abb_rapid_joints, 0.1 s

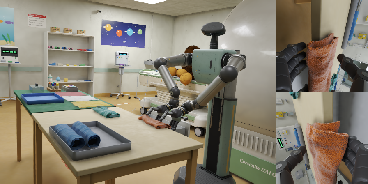R joints 86 -2 -133 91 -53 -69 7, 627 1 808, 90 1 -44, -44 0 -90, 69, tips 0 -45 145, 23 43 147, 0 42 146, -23 43 146. L joints 82 32 -138 107 26 -69 -75, 620 149 809, 89 0 -46, 46 -1 89, 70, tips 0 44 145, 23 -43 146, 0 -43 147, -23 -43 147. Torso joints 713. Base. Camera 1578 1318 1233, -53 -83 -15, -85 53 5
T_ROB_R: MoveAbsJ [85.9,-2.2,-133.1,90.8,-52.9,-68.6,6.9], vmax, fine, tool0;
T_ROB_R: g_MoveTo 69.3;
T_ROB_R: Set_thumb [0.0,-45.0,144.9];
T_ROB_R: Set_index [23.0,42.7,146.6];
T_ROB_R: Set_middle [0.0,41.9,146.2];
T_ROB_R: Set_ring [-23.0,43.3,146.4];
T_ROB_L: MoveAbsJ [81.5,32.2,-137.8,106.7,25.8,-69.1,-75.4], vmax, fine, tool0;
T_ROB_L: g_MoveTo 69.7;
T_ROB_L: Set_thumb [0.0,44.4,144.9];
T_ROB_L: Set_index [23.0,-43.1,146.5];
T_ROB_L: Set_middle [0.0,-43.1,146.6];
T_ROB_L: Set_ring [-23.0,-43.2,146.6];
Set_torso [713.1];
Set_base [0.0,0.0,0.0];

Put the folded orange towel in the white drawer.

T_ROB_R: MoveAbsJ [85.7,-1.6,-131.9,91.7,-54.6,-69.4,7.4], vmax, fine, tool0;
T_ROB_R: g_MoveTo 62.4;
T_ROB_R: Set_thumb [0.0,-42.1,145.0];
T_ROB_R: Set_index [23.0,37.7,146.6];
T_ROB_R: Set_middle [0.0,36.9,146.2];
T_ROB_R: Set_ring [-23.0,38.2,146.4];
T_ROB_L: MoveAbsJ [80.9,32.9,-137.2,107.5,27.7,-69.3,-78.1], vmax, fine, tool0;
T_ROB_L: g_MoveTo 63.0;
T_ROB_L: Set_thumb [0.0,41.4,145.0];
T_ROB_L: Set_index [23.0,-38.0,146.5];
T_ROB_L: Set_middle [0.0,-38.0,146.6];
T_ROB_L: Set_ring [-23.0,-38.2,146.7];
